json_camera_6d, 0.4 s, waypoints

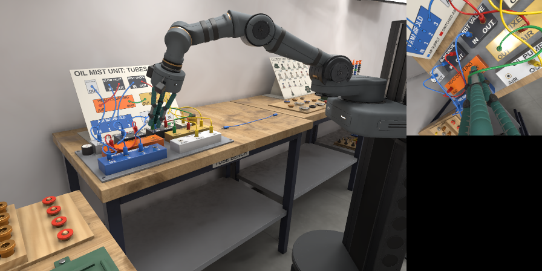R -168 -46 932, -33 83 45, 77 -4 63, 16. Base. Camera 1184, 0 -94 -33
{"arm": {"position": [-0.168, -0.046, 0.932], "rotation": [-0.542, -0.560, 0.627, 0.773, -0.038, 0.634], "gripper": 0.016}, "base": [0.000, 0.000, 0.000]}

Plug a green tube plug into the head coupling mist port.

{"arm": {"position": [-0.168, -0.033, 0.934], "rotation": [-0.542, -0.560, 0.626, 0.772, -0.038, 0.634], "gripper": 0.000}, "base": [0.000, 0.000, 0.000]}
